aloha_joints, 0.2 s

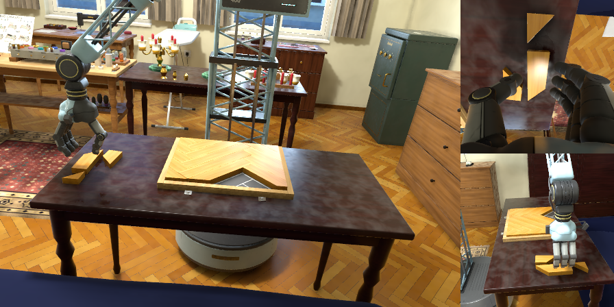R joints 20 89 -41 73 71 44 4, 603 -524 77, 0 0 -100, 1 -100 0, 59, tips 0 -42 176, 30 40 178, 0 40 178, -30 40 178. Torso joints 828. Camera 1653 -26 612, -90 0 -43, -4 100 8
[0.356, 1.557, -0.707, 1.275, 1.238, 0.762, 0.074, 0.38, 0.000, -0.042, 0.176, 0.030, 0.040, 0.178, 0.000, 0.040, 0.178, -0.030, 0.040, 0.178, 0.828]

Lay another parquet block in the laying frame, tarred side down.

[0.368, 1.593, -0.696, 1.235, 1.236, 0.749, 0.089, 0.39, 0.000, -0.042, 0.176, 0.030, 0.039, 0.178, 0.000, 0.040, 0.178, -0.030, 0.039, 0.178, 0.828]
